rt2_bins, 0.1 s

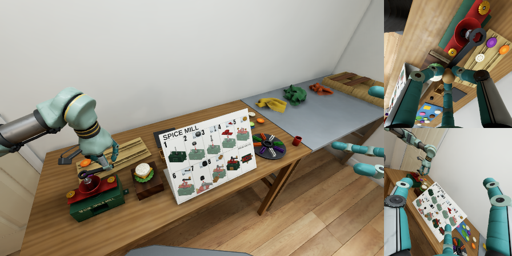R 362 -291 462, 44 90 -7, 90 -43 9, 142, tips 0 -82 147, 71 41 147, -71 41 147. L 450 323 218, 7 1 -100, -6 100 1, 18, tips 0 17 146, 13 -9 146, -16 -10 146. Base. Camera 111 5 669, 77 6 -63, 7 -100 0

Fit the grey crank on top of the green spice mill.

0 128 128 128 128 128 128 0 128 128 128 128 128 128 128 128 128 128 128 128 128 128 128 249 128 128 128 128 128 128 128 128 128 128 128 128
